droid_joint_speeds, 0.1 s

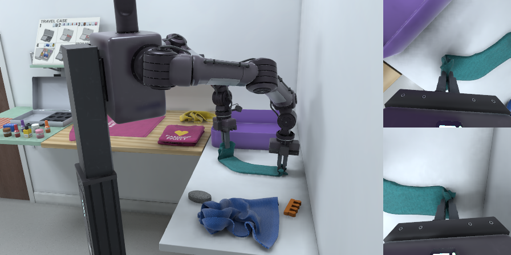R joints 83 19 -119 57 -60 14 81, 572 -170 15, -5 4 -100, 79 -62 -6, 7. L joints 91 22 -116 96 -58 -1 -13, 453 48 67, 1 -11 -99, 8 -99 11, 5. Torso joints 777. Base. Camera -285 -1146 645, 41 85 -33, 89 -45 -4

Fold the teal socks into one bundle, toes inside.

[0.03, 0.01, 0.01, 0.03, -0.02, 0.00, 0.01, 0.94, -0.38, -0.41, 0.17, -0.50, 0.21, -0.13, 0.44, 0.99, -0.012, 0.000, 0.000, 0.00]
